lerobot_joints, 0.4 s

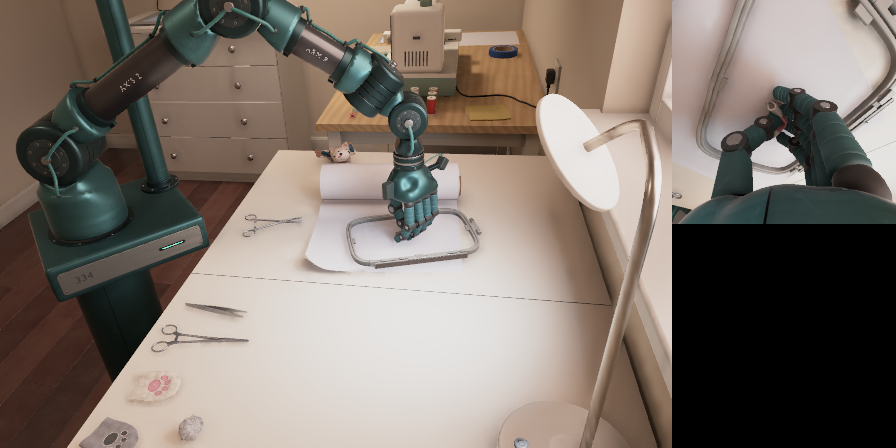R joints -55 53 81 2 45 46, 416 551 21, 4 0 -100, 99 13 4, 0, tips 0 -12 144, 35 -4 145, 12 3 148, -12 4 147, -35 -4 145. Camera 1150 -55 634, -73 43 -53, 54 84 -7
{"j1.pos": -55.2, "j2.pos": 53.0, "j3.pos": 80.9, "j4.pos": 2.3, "j5.pos": 44.7, "j6.pos": 46.0, "grip.pos": 0, "thumb_x.pos": 0.0, "thumb_y.pos": -11.5, "thumb_z.pos": 143.7, "index_x.pos": 34.5, "index_y.pos": -3.8, "index_z.pos": 145.0, "middle_x.pos": 11.5, "middle_y.pos": 2.8, "middle_z.pos": 147.7, "ring_x.pos": -11.5, "ring_y.pos": 4.1, "ring_z.pos": 147.1, "little_x.pos": -34.5, "little_y.pos": -4.1, "little_z.pos": 144.8}

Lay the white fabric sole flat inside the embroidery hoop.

{"j1.pos": -55.2, "j2.pos": 53.0, "j3.pos": 81.0, "j4.pos": 2.3, "j5.pos": 44.7, "j6.pos": 46.0, "grip.pos": 36, "thumb_x.pos": 0.0, "thumb_y.pos": -35.1, "thumb_z.pos": 144.5, "index_x.pos": 34.5, "index_y.pos": 27.5, "index_z.pos": 147.3, "middle_x.pos": 11.5, "middle_y.pos": 30.4, "middle_z.pos": 147.3, "ring_x.pos": -11.5, "ring_y.pos": 30.1, "ring_z.pos": 147.0, "little_x.pos": -34.5, "little_y.pos": 27.7, "little_z.pos": 147.1}
